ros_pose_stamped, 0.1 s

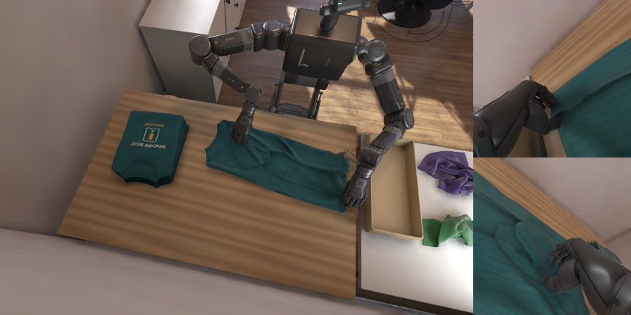R 467 -246 36, 16 -2 -99, 97 -17 16, 31, tips 15 24 125, 21 70 125, 4 70 126, -13 70 122, -27 71 109. L 636 244 27, 17 -2 -99, -98 8 -17, 30, tips 15 -24 125, 21 -70 125, 4 -70 126, -12 -70 122, -27 -72 109. Base. Camera 1006 -136 1070, -39 -11 -92, -24 97 -1
right_pose: {position: {x: 0.4670, y: -0.2458, z: 0.0358}, orientation: {x: 0.762, y: 0.642, z: 0.055, w: 0.062}}
right_gripper: {position: 0.0308}
right_thumb: {thumb_x: 0.0152, thumb_y: 0.0240, thumb_z: 0.1247}
right_index: {index_x: 0.0212, index_y: 0.0699, index_z: 0.1254}
right_middle: {middle_x: 0.0037, middle_y: 0.0698, middle_z: 0.1256}
right_ring: {ring_x: -0.0125, ring_y: 0.0697, ring_z: 0.1218}
right_little: {little_x: -0.0274, little_y: 0.0715, little_z: 0.1090}
left_pose: {position: {x: 0.6361, y: 0.2444, z: 0.0275}, orientation: {x: -0.674, y: 0.734, z: -0.063, w: 0.057}}
left_gripper: {position: 0.0304}
left_thumb: {thumb_x: 0.0149, thumb_y: -0.0242, thumb_z: 0.1248}
left_index: {index_x: 0.0210, index_y: -0.0696, index_z: 0.1252}
left_middle: {middle_x: 0.0040, middle_y: -0.0696, middle_z: 0.1256}
left_ring: {ring_x: -0.0122, ring_y: -0.0695, ring_z: 0.1219}
left_little: {little_x: -0.0271, little_y: -0.0718, little_z: 0.1091}
base: {forward: 0.0000, left: 0.0000, turn_left: 0.000}

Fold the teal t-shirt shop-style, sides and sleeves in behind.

right_pose: {position: {x: 0.4628, y: -0.2448, z: 0.0357}, orientation: {x: 0.762, y: 0.643, z: 0.047, w: 0.060}}
right_gripper: {position: 0.0298}
right_thumb: {thumb_x: 0.0152, thumb_y: 0.0247, thumb_z: 0.1249}
right_index: {index_x: 0.0211, index_y: 0.0702, index_z: 0.1257}
right_middle: {middle_x: 0.0038, middle_y: 0.0689, middle_z: 0.1255}
right_ring: {ring_x: -0.0124, ring_y: 0.0701, ring_z: 0.1221}
right_little: {little_x: -0.0273, little_y: 0.0715, little_z: 0.1090}
left_pose: {position: {x: 0.6327, y: 0.2442, z: 0.0283}, orientation: {x: -0.674, y: 0.734, z: -0.059, w: 0.054}}
left_gripper: {position: 0.0306}
left_thumb: {thumb_x: 0.0151, thumb_y: -0.0237, thumb_z: 0.1250}
left_index: {index_x: 0.0208, index_y: -0.0700, index_z: 0.1257}
left_middle: {middle_x: 0.0040, middle_y: -0.0695, middle_z: 0.1256}
left_ring: {ring_x: -0.0122, ring_y: -0.0698, ring_z: 0.1219}
left_little: {little_x: -0.0272, little_y: -0.0718, little_z: 0.1090}
base: {forward: 0.0001, left: 0.0000, turn_left: 0.000}
